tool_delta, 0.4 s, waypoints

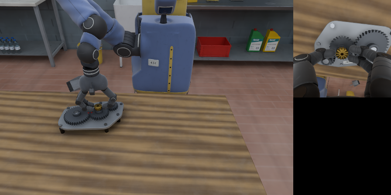R -212 611 719, 0 100 0, -100 0 -7, 36, tips 0 -30 158, 15 28 160, -15 28 160. Base. Camera 1546, 0 61 79, 100 0 0

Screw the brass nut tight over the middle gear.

R500499499500500419501t500499500i500500500m500501500 B500500500
